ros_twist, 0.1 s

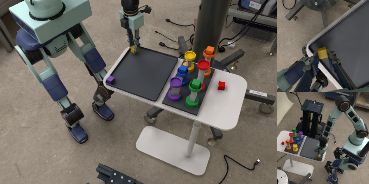R 270 247 756, 0 0 -100, 100 -5 0, 26. Base. Camera 933 -329 1519, -46 40 -79, 71 70 -6

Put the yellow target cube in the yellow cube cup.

twist: {linear: {x: 0.170, y: 0.054, z: 0.101}, angular: {x: 0.00, y: -0.02, z: 0.20}}
gripper: {position: 0.000}
cmd_vel: {linear: {x: 0.000, y: 0.000}, angular: {z: 0.00}}
